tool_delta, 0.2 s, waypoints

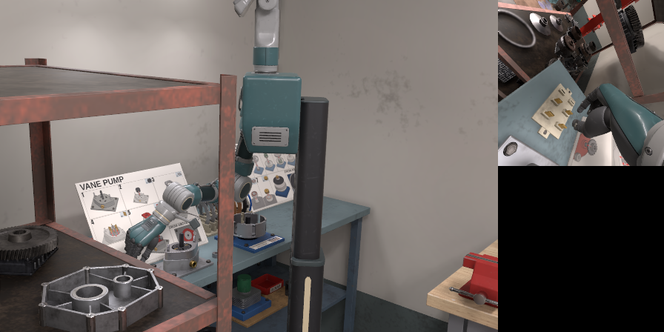R -306 643 1483, -31 94 16, -59 -6 -80, 7, tips 15 31 125, 16 62 126, 7 44 74, -10 40 66, -21 39 59. Base. Camera 706, 1 23 97, 100 -3 0

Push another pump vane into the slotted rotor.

R502511510504498514500t500500500i500501500m500500500r500500500l500500500 B500500500
